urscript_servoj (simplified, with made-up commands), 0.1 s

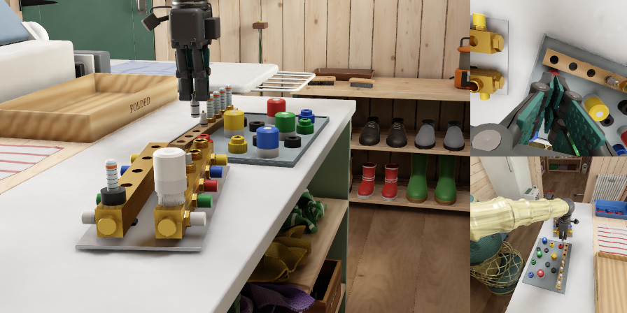R joints 134 19 48 98 -48 -67 59, 732 -25 120, -1 0 -100, -11 -99 0, 2. Torso joints 503. Camera 471 1144 350, 15 -95 -28, -99 -15 -2
servoj([2.3451, 0.3398, 0.8296, 1.7129, -0.8380, -1.1643, 1.0352])
rq_move(250)
set_torso([0.503])

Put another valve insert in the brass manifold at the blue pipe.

servoj([2.3410, 0.2759, 0.8719, 1.6908, -0.8098, -1.1634, 1.0480])
rq_move(255)
set_torso([0.502])
